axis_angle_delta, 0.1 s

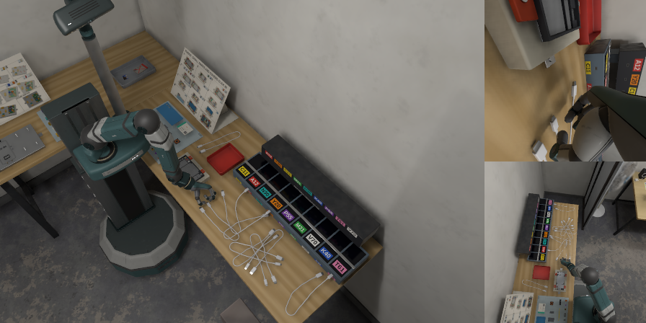R 467 273 20, 65 -19 -74, 12 98 -14, 8, tips 17 31 105, 18 64 106, 7 43 73. Base. Camera 1323 -140 1703, -46 34 -82, 63 78 -3

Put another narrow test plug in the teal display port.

position: 0.2 0.1 -1.2; rotation: 0.11 -0.06 -0.99 0.4; gripper: 0.5; thumb: 0.0 0.3 -0.1; index: 0.1 -0.4 -0.1; middle: -0.1 0.0 0.0
base: 0.0 0.0 0.0
